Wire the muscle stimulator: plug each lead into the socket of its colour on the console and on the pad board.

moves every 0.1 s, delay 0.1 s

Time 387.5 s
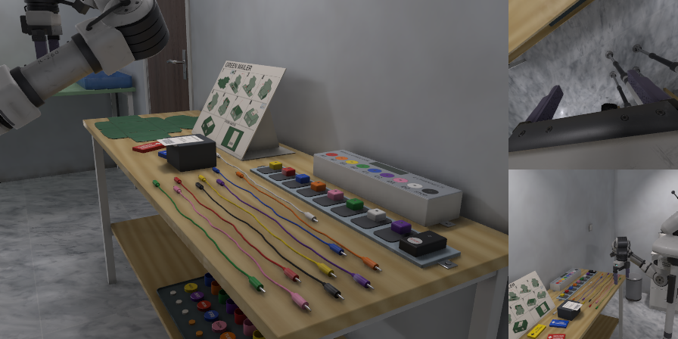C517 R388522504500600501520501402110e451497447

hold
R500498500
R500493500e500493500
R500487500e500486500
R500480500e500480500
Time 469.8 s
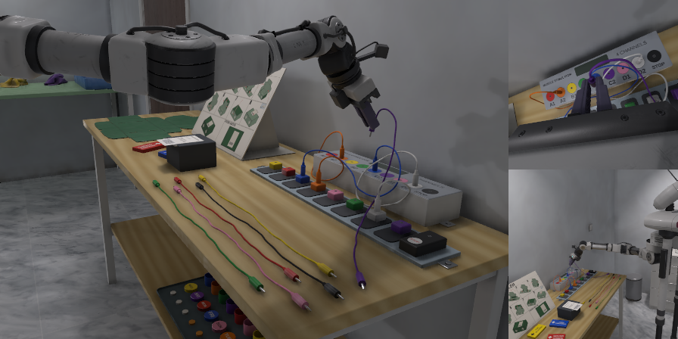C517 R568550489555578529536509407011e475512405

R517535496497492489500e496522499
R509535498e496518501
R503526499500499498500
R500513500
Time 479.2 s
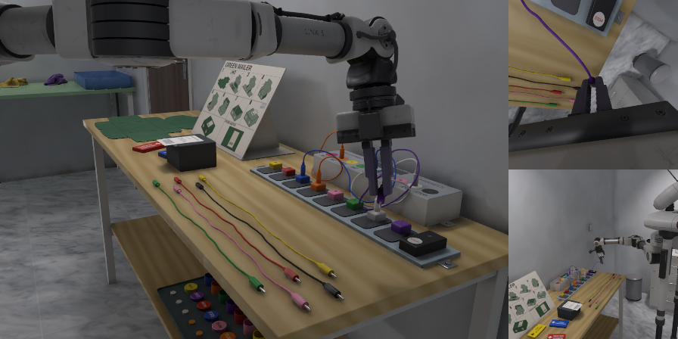C517 R551559412511596475588479457010e467498380

R513492520515508490500e497504493
R514494521516508490500
R514495521516509490500
R513498521516509490500
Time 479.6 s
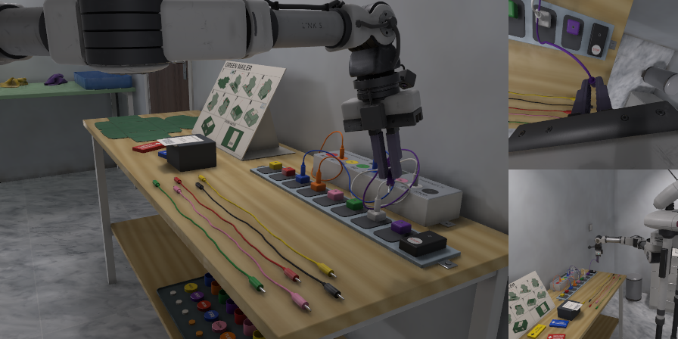C517 R557555421523597495578478442010e465500378

R513499521515509490500
R513502520515508490500
R513504519516508490500
R512507519516508490500e493520492
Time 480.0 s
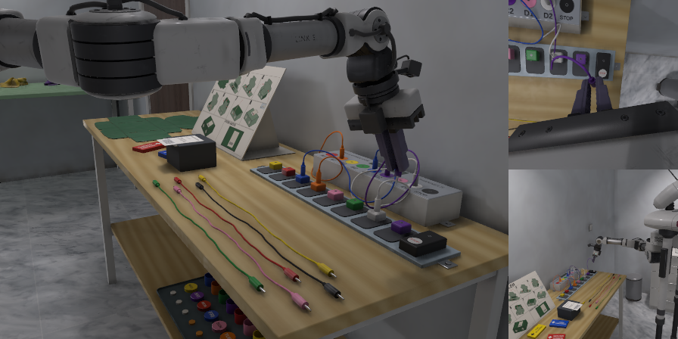C517 R563555429537592512567482428010e463506375

R511511518516509490500
R509515515515509490500
R508520512515509490500
R506527510515508490500
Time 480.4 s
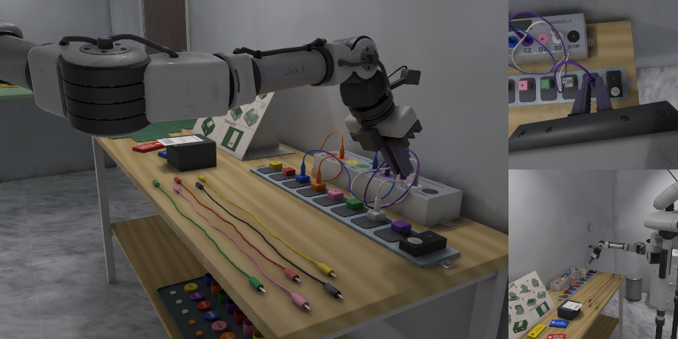C517 R568560437554579527554492416010e459520372

R504531507512506492500
R503532504506503496500e492524502
R502525502e497511503
R501513500
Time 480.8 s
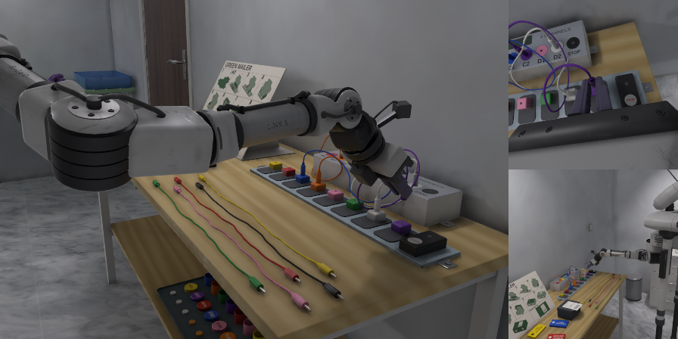C517 R569571439563570533547499412010e456530371

hold
R499500500
hold
R500500500
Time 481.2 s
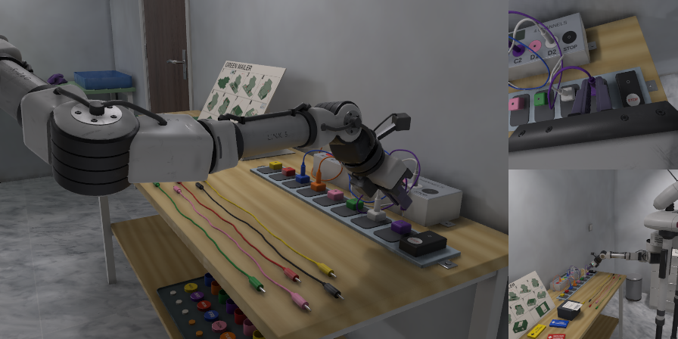C517 R569575439563570533547499412010e456531372

hold
R500502500
R500507500
R500511499
R500510500
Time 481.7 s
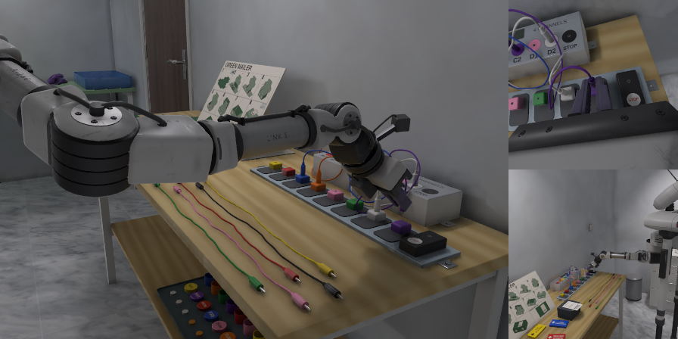C517 R569576439563570533547498412010e455531372

R500510500
R500512500
R500516499500500501500
R500520500499500503500
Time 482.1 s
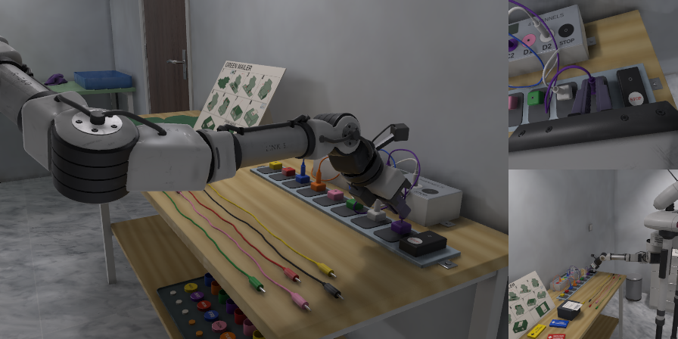C517 R569579439564570533547498412010e455534373

R500519500498500504500
R500518500
R500510500
R500502499499501501500e501496499
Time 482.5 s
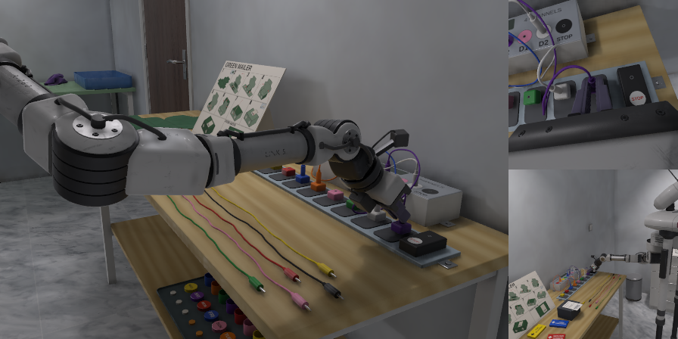C517 R570582439563570533548499412010e455535374

R500498500500501500500
R500497500
hold
hold
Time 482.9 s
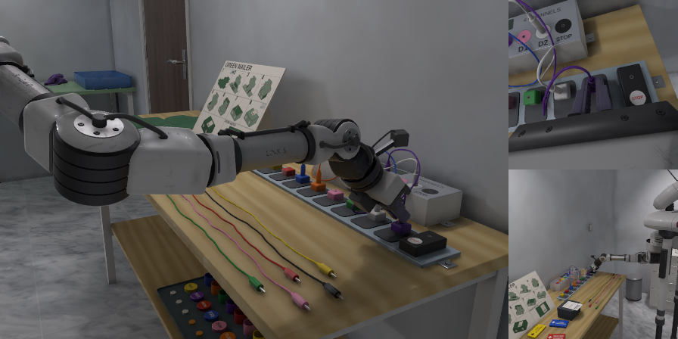C517 R569582439563571532547499412010e455534373

R500497500500500500512
hold
hold
hold
hold
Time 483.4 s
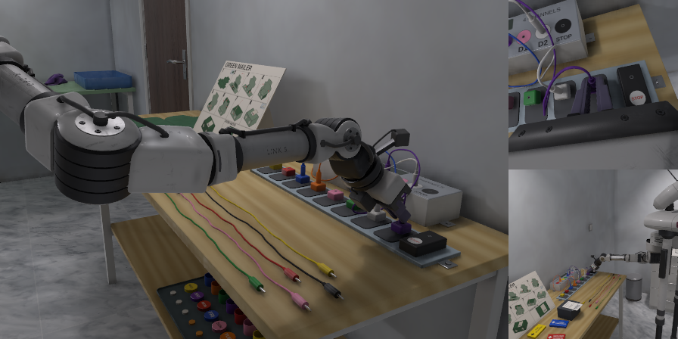C517 R570581439563571533547499412022e455533373

hold
R498494498499499500500
R493480496498498500500
R490472494495496501500
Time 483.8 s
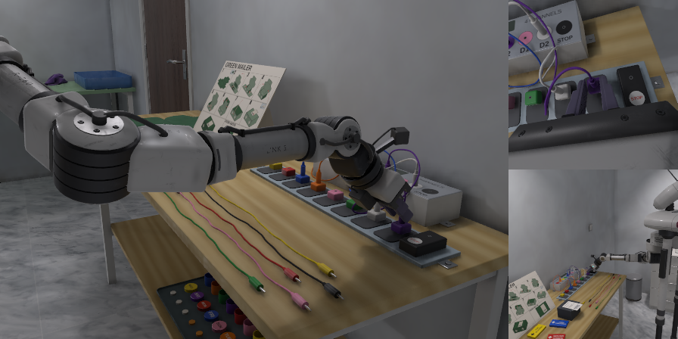C517 R569580439563571533547498412022e455533373

R490475495490493503500
R491481496486490504500
R491484496484488505500e511467500
R490485495484488505500
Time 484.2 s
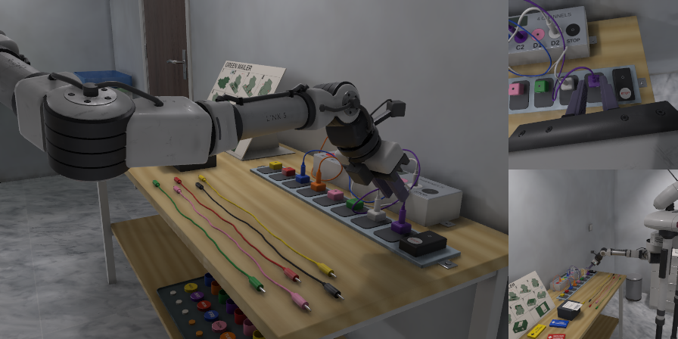C517 R565570437558577529555489418022e456524370

R489486494485489505500
R487488493485489505500
R486489493484489504500
R486490493484489504500
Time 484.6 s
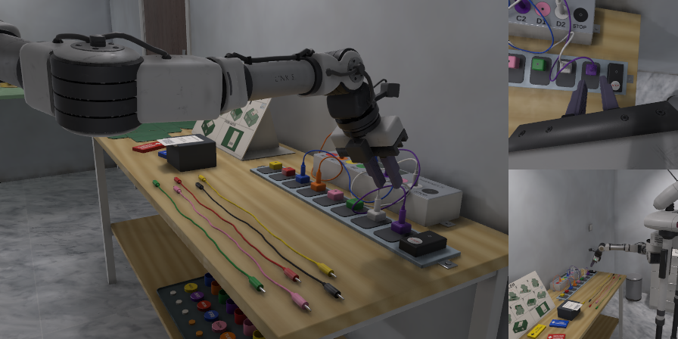C517 R561564435548586519569477432022e459513370

R485492493485489505500
R484494492485489505500
R483496491484489505500e502479501
R483498491484489504500e502481502
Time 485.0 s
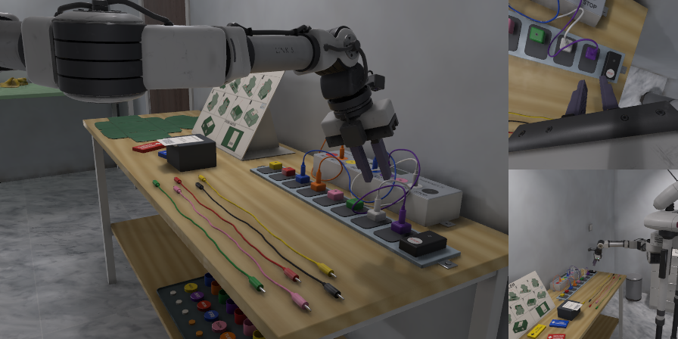C517 R553560431539592505582468453022e461503371

R483499491485489504500
R483501492485489505500
R483502492485489505500
R483503492485489505500
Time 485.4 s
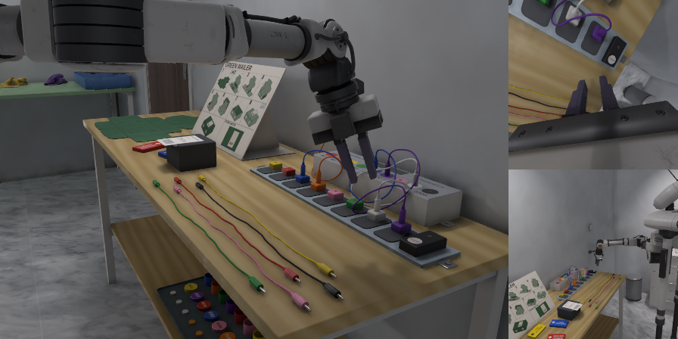C517 R547559428534594492589465472022e461498371

R483504491484489505500e502485505
R483505492484489505500
R484506492485489504500
R484507492485489504500
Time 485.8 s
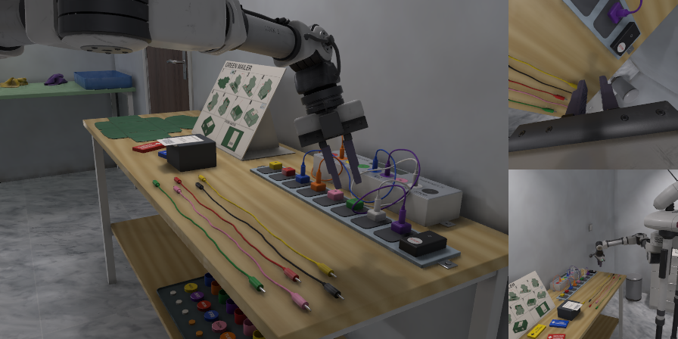C517 R540561425530592476595468494022e462493373

R484509492485489505500
R485510493485489505500
R486510493485488504500
R486511493484489504500
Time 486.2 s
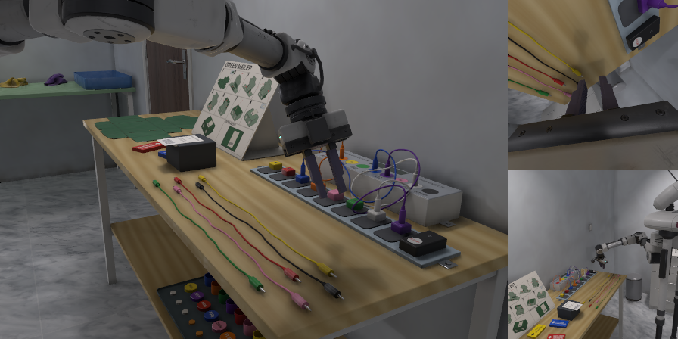C517 R533565422529586459595476519022e463489376

R486512493484489505500e506494512
R487513495485489505500e507494514
R489514494485489504500e507498513
R489517495486490504500
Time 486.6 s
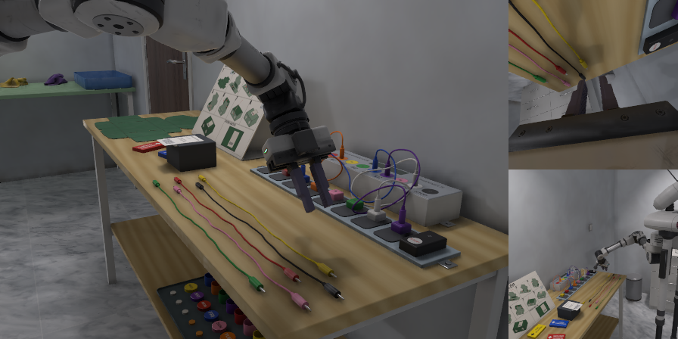C517 R527570419532578446592489538022e466487381

R489520495488491504500
R492516496492494503500
R496508498496497501500
hold
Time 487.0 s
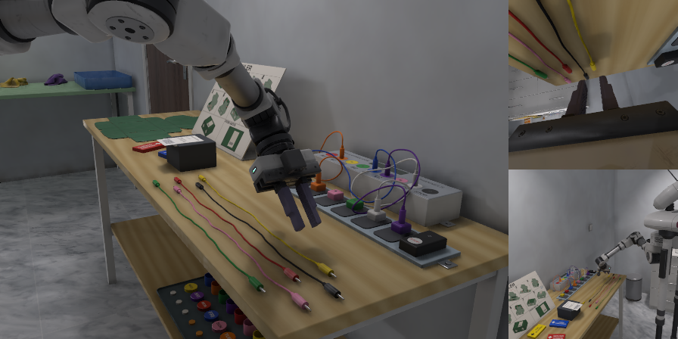C517 R524577417535570438587500549022e468490384

hold
hold
R506507492
R511515484
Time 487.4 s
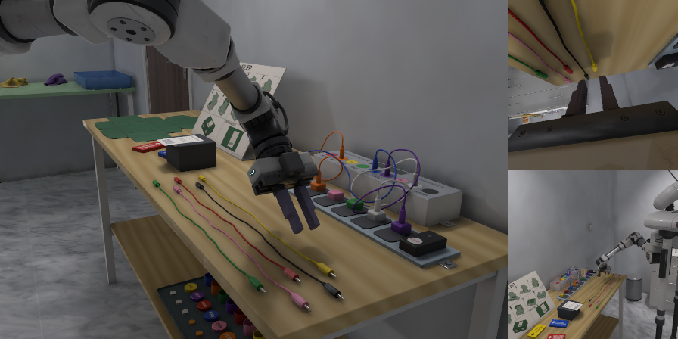C517 R523577417535570438587500549022e468490384

R513521479500501500500
R513522480
R510520484
R506516489
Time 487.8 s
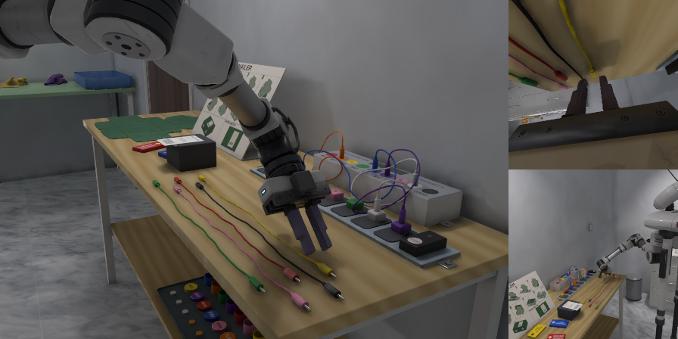C517 R529585409534570437587500548022e467496381

R503508495
hold
R500500501
hold
